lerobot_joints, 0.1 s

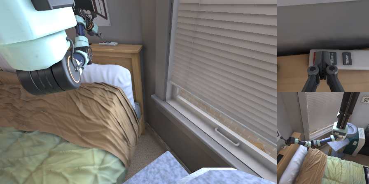R joints -121 70 58 -24 -88 26, -308 684 1135, 4 71 -71, 100 -5 1, 0. Torso joints 187. Base. Camera 337 -211 1385, -30 73 -62, 94 33 -8
{"j1.pos": -121.3, "j2.pos": 70.1, "j3.pos": 57.7, "j4.pos": -23.5, "j5.pos": -88.3, "j6.pos": 26.0, "grip.pos": 0, "t1.pos": 187.1, "forward.pos": 0.0, "left.pos": 0.0, "turn_left.pos": 0.0}

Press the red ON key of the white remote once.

{"j1.pos": -121.1, "j2.pos": 69.8, "j3.pos": 58.0, "j4.pos": -23.2, "j5.pos": -88.1, "j6.pos": 25.8, "grip.pos": 0, "t1.pos": 187.1, "forward.pos": 0.0, "left.pos": 0.0, "turn_left.pos": 0.0}
